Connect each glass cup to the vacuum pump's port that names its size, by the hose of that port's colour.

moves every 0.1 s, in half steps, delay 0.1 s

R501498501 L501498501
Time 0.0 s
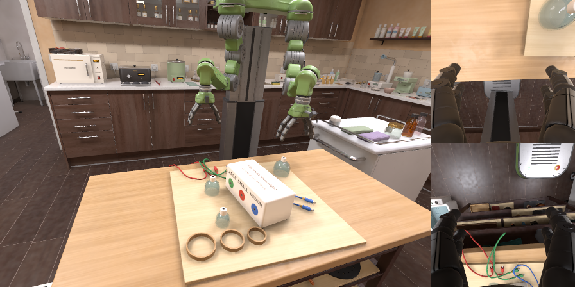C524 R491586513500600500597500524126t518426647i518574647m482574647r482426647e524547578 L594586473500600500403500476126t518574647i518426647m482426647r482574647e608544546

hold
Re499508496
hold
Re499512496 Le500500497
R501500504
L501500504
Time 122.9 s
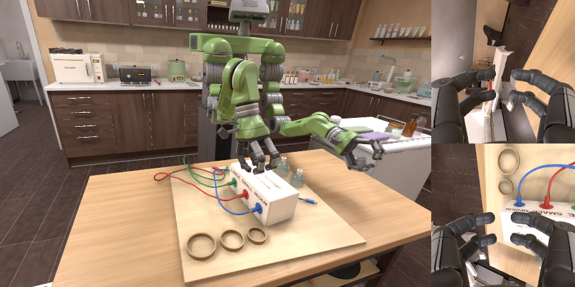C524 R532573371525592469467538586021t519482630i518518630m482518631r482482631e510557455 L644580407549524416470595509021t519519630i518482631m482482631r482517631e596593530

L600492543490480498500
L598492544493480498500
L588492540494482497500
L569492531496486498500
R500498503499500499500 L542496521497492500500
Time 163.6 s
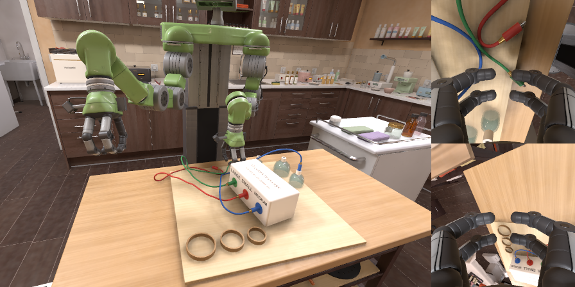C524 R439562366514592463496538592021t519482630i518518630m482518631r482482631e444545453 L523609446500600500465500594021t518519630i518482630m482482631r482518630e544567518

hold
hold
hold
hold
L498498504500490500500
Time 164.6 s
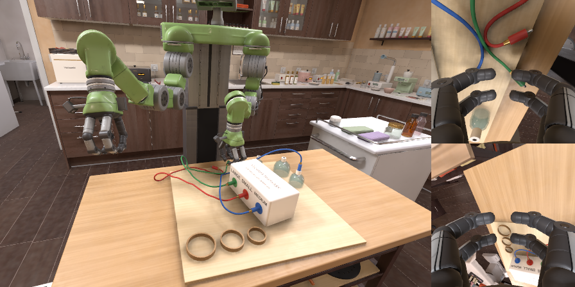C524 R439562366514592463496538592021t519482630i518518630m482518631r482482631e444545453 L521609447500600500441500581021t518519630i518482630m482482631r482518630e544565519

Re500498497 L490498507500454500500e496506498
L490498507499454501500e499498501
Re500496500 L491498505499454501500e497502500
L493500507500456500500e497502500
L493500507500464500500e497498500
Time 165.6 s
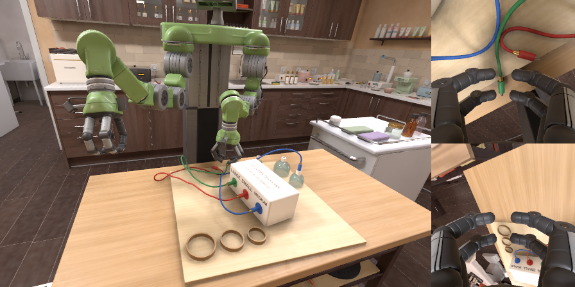C524 R439562366514592463496538592021t519482630i518518630m482518631r482482631e445545453 L517609449500600500406500533021t518519630i518482630m482482631r482518630e543565519

L504514502
L507528499
L506530500
L501524501
L500518503
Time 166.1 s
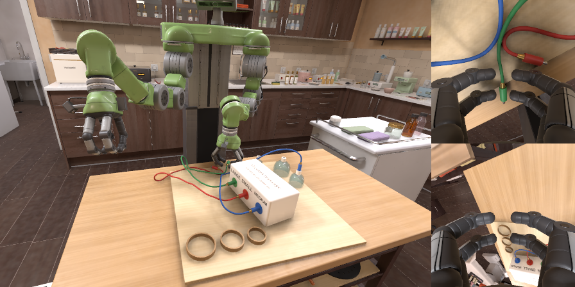C524 R439562366514592463496538592021t519482630i518518630m482518631r482482631e445545453 L518615448500600500406500533021t518519630i518482630m482482631r482518630e543568520

L500510503
hold
hold
hold
Lt500499501i500500501m500499501
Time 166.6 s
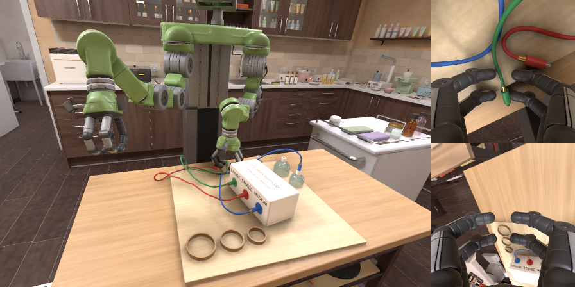C524 R439562366514592463496538592021t519482630i518518630m482518631r482482631e445545453 L518616448500600500406500533021t518519630i518482630m482483630r482518630e543569520

hold
Lt500495500i500504500m500504500r500495500
Li500505500m500505500
Lt500496500r500495500
Lt500497500i500505500m500505500r500501500
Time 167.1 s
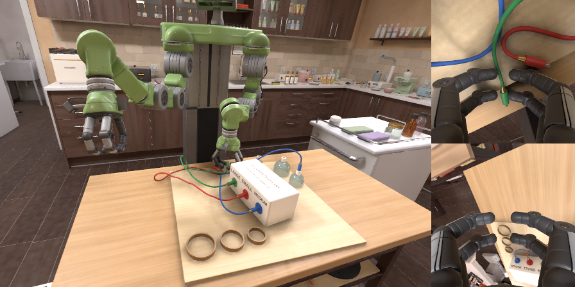C524 R439562366514592463496538592021t519482630i518518630m482518631r482482631e445545453 L518616448500600500406500533013t518514630i518485630m482486630r482514631e543569520

Li500505500m500504500r500501500
Lt500497500m500504500
Lt500497501i500505501m500504501
Lt500496501m500504501
Lt500496500i500505500m500505500
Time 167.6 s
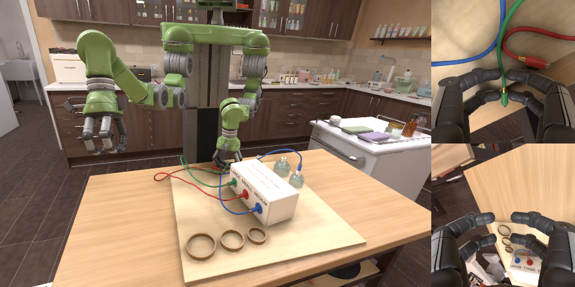C524 R439561366514592463496538592021t519482630i518518630m482518631r482482631e445545453 L518616448500600500406500533003t518510631i518491631m482490631r482516631e543569520

L501504504t500496500i500505500m500500499
Lt500496500i500506500m500499500
hold
L501506504501500499500t500498499i500502499
Lt500490493i500516489m500515491r500484492
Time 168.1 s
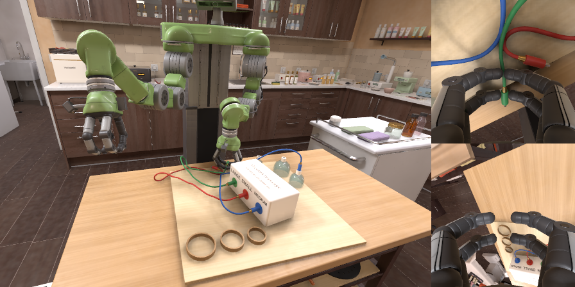C524 R439561366514592463496538592021t519482630i518518630m482518631r482482631e445545453 L518616448500600499406500533000t518508632i518492632m482490631r482516631e543569520

Lt500481484i500528476m500528478r500472480
Lt501476477i500535464m500534467r500466469
L501500504t501476478i500534465r500467470
L501490504i500534466
L500478503t499476480i500534467m500533468r500467471
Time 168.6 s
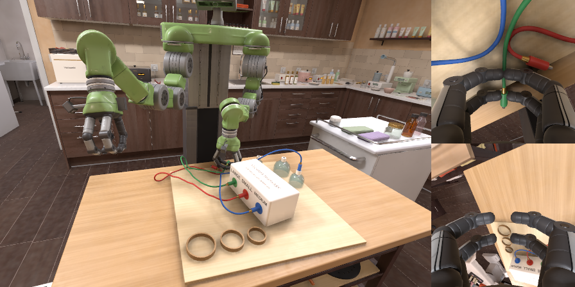C524 R439562366514592463496538592021t519482630i518518630m482518631r482482631e445545453 L518616448500600500406500533000t519507630i518493630m482491630r482513629e543569520

L500470503
L500474503
hold
L501496501t501476479
hold
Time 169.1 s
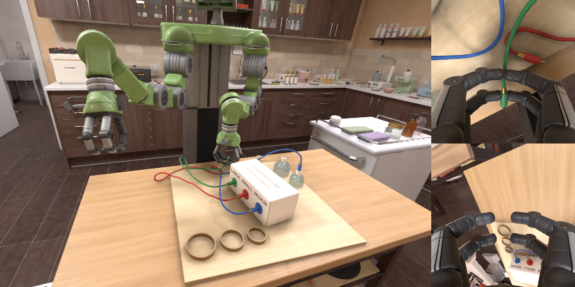C524 R439562366514592463496538592021t519482630i518518630m482518631r482482631e445545453 L518611448500600500406500533000t518507631i518494631m482491630r482512629e543566519

L503498503
Lt501476478i500534465
Li500534464m500534468
hold
hold
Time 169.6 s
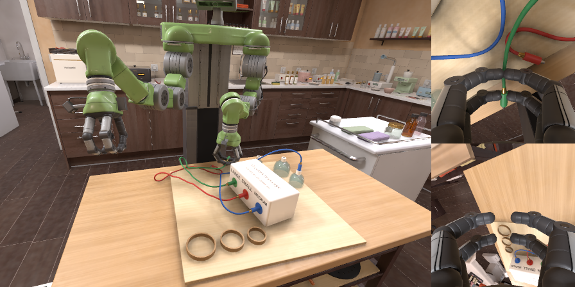C524 R439562366514592463496538592021t519482630i518518630m482518631r482482631e445545453 L518611448500600500406500533000t519507630i518494631m482491630r482512629e543566519

Li500534465
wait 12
Lt499476479
hold
hold
hold
hold
hold
Lt501476478
hold
hold
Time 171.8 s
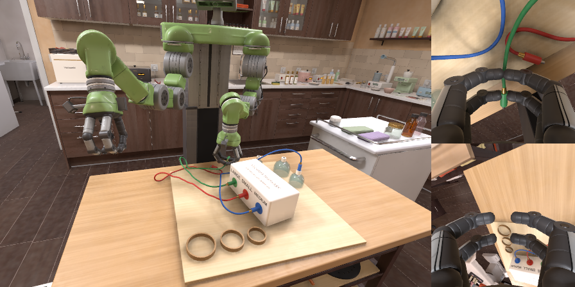C524 R439562366514592463496538592021t519482630i518518630m482518631r482482631e445545453 L518611448500600500406500533000t518507630i518494631m482491630r482512629e543566519

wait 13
Lt499476479
hold
hold
hold
Lt501476479
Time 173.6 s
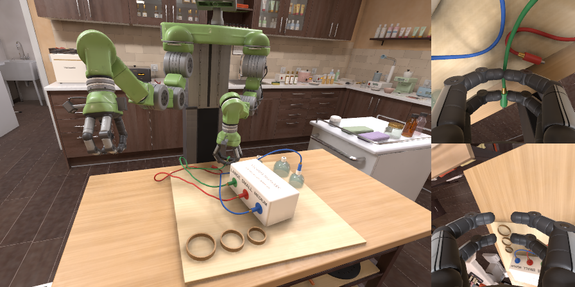C524 R439562366514592463496538592021t519482630i518518630m482518631r482482631e445545453 L518611448500600500406500533000t518507631i518494631m482491630r482512629e543566519

hold
hold
Lt501476478i500534464
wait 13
L501488501
L499472499497502503500
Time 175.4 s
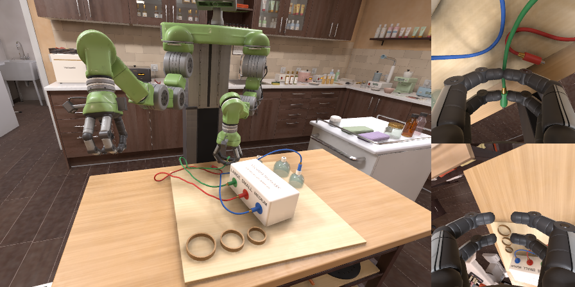C524 R439562366514592463496538592021t519482630i518518630m482518631r482482631e445545453 L518611448500600500406500533000t518506631i518493632m482491630r482512629e543565519

L489440486486510517500
L479412473475520529500
L474398464470522535500
L474396461467520535500
L480394461468520533500
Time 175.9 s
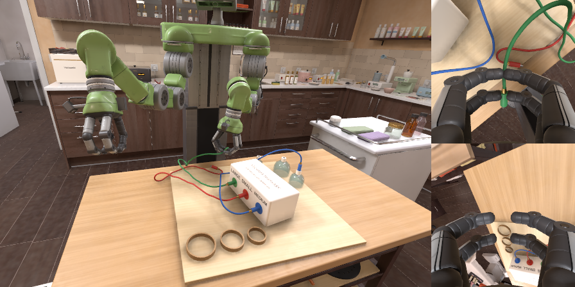C524 R439561366514592463496538592021t519482630i518518630m482518631r482482631e445545453 L512591441478596483412489547000t518506630i518493632m482491630r482512629e546562519

L485390464468520533500
L501388472467518532500
L519390479465516530500
L541398488463518533500
L564414494464520535500
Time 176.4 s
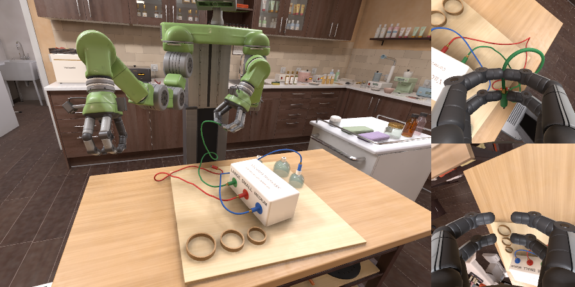C524 R439562366514592463496538592021t519482630i518518630m482518631r482482631e445545453 L512560432448576462427482566000t519506630i518493632m482491630r482512629e552559518

L590452505467518532500
L610494514468518530500
L616526519471514528500
L614544521473510523500
L608554521474508522500
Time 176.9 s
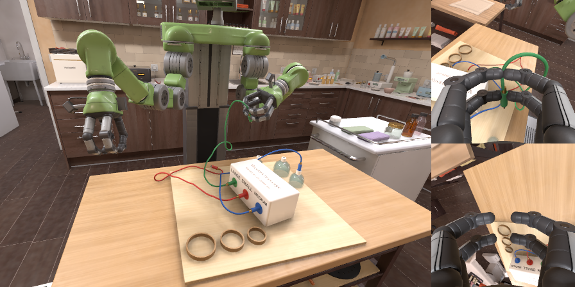C524 R439562366514592463496538592021t519482630i518518630m482518631r482482631e444545453 L537554434424545453443487581000t519506630i518493632m482491630r482512629e563568525

L606562521474506522500
L600570518473502523500
L594576515471498522500
L582580510470498523500
L566576506470498523500
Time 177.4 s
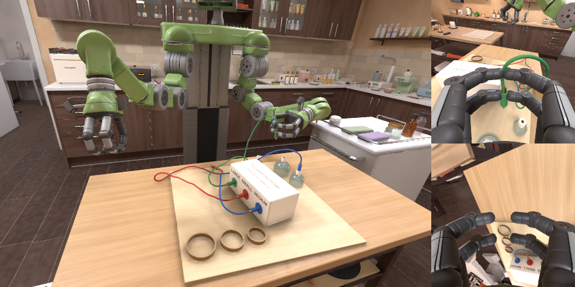C524 R439562366514592463496538592021t519482630i518518630m482518631r482482631e444545453 L564570438417515447446498584000t519506630i518493632m482491630r482512629e570578530

L541556502477498517500t499477480
L517530500489498508500
L503512503496498504500
L498504504i500535463
Lt500477479
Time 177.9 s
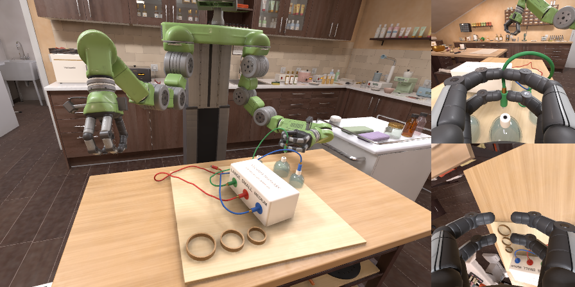C524 R439561366514592463496538592021t519482630i518518630m482518631r482482631e444545453 L572580438417497445445505583000t519506630i518493632m482491630r482512629e572581529

hold
hold
hold
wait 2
Lt499476478
hold
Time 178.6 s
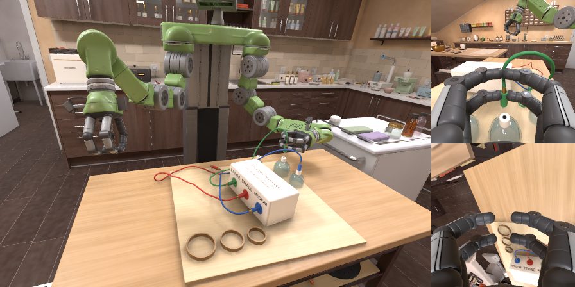C524 R439561366514592463496538592021t519482630i518518630m482518631r482482631e444545453 L572580438417497445445504583000t519506630i518493632m482491630r482512629e571581529

hold
hold
hold
hold
hold
hold
hold
hold
hold
hold
hold
Lt501476478
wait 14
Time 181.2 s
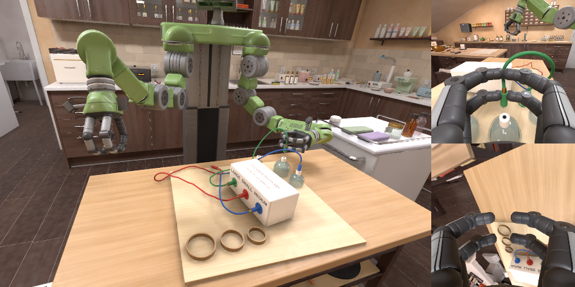C524 R439561366514592463496538592021t519482630i518518630m482518631r482482631e444545453 L572580438417497445445504583000t519506630i518493632m482491630r482512629e571581529

hold
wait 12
Lt499476478
hold
hold
hold
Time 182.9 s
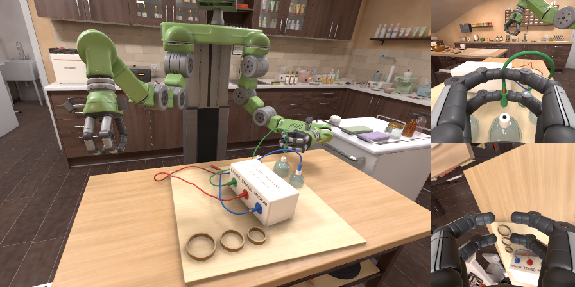C524 R439561366514592463496538592021t519482630i518518630m482518631r482482631e444545453 L572580438417497445445504583000t518507631i518493632m482492630r482513629e571581529

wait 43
Le503508494
hold
hold
hold
L500498503499492499500
